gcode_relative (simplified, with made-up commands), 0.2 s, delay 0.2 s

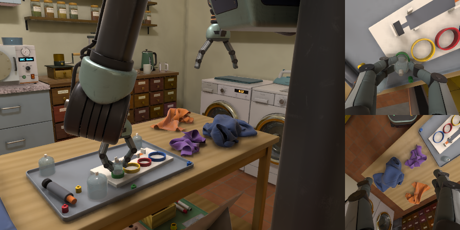R 642 -27 341, 0 0 -100, 0 100 0, 126, tips 0 -75 146, 12 74 147, -12 74 147. L 405 333 58, 0 0 -100, 24 -97 0, 22, tips 0 20 145, 12 -17 145, -12 -22 147. Base. Camera -372 261 429, 96 -12 -27, -12 -99 2

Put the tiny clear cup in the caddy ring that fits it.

T2 G91 G1 X-0.1 Y-0.2 Z-2.0 A0.0 B0.0 C0.0 S6.8
T2 M100 (thumb) 0.0 -1.1 -0.1
T2 M100 (index) 0.0 -1.4 0.9
T2 M100 (middle) 0.0 1.1 -0.6
